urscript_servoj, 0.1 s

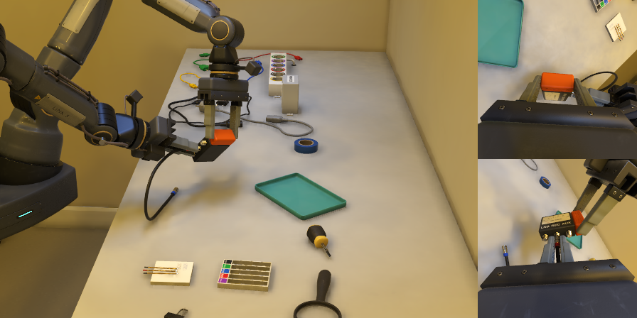R joints -43 65 18 92 1 -20 101, 365 375 136, 28 86 -43, 74 9 67, 10. L joints 84 21 60 95 -18 63 -28, 402 437 165, 21 -28 -94, -11 -96 26, 59. Torso joints 481. Camera 1526 -701 809, -63 67 -40, 73 69 0
servoj([-0.7576, 1.1360, 0.3118, 1.6026, 0.0132, -0.3414, 1.7596]) # right
rq_move(233) # right
servoj([1.4699, 0.3655, 1.0463, 1.6535, -0.3055, 1.0911, -0.4973]) # left
rq_move(117) # left
set_torso([0.481])

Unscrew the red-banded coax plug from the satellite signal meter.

servoj([-0.8903, 1.1446, 0.1411, 1.6500, -0.1011, -0.5542, 1.5200]) # right
rq_move(255) # right
servoj([1.4733, 0.3650, 1.0479, 1.6552, -0.3017, 1.0861, -0.4979]) # left
rq_move(140) # left
